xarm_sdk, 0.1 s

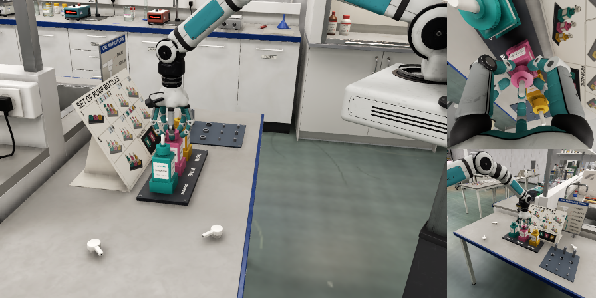R 693 209 141, 0 0 -100, 67 -74 0, 47, tips 0 -32 146, 30 -10 147, 19 25 147, -18 26 146, -30 -10 147. Base. Camera -166 1035 633, 56 -71 -42, -77 -63 4
arm.set_servo_cartesian([693.1, 208.8, 141.3, -180.0, 0.2, 41.9])
arm.set_gripper_position(255)
arm.move_thumb(0.0, -32.0, 146.2)
arm.move_index(30.1, -9.6, 146.8)
arm.move_middle(18.7, 25.4, 146.8)
arm.move_ring(-18.1, 25.7, 146.1)
arm.move_little(-30.5, -9.7, 146.6)
base.move(0.0, 0.0, 0.0)

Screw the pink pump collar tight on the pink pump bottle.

arm.set_servo_cartesian([693.3, 209.0, 141.0, -179.9, 0.0, 66.9])
arm.set_gripper_position(253)
arm.move_thumb(0.0, -31.4, 146.1)
arm.move_index(30.2, -9.7, 146.8)
arm.move_middle(18.8, 25.5, 146.8)
arm.move_ring(-17.5, 25.4, 146.1)
arm.move_little(-29.9, -9.2, 146.5)
base.move(-0.1, 0.0, 0.0)
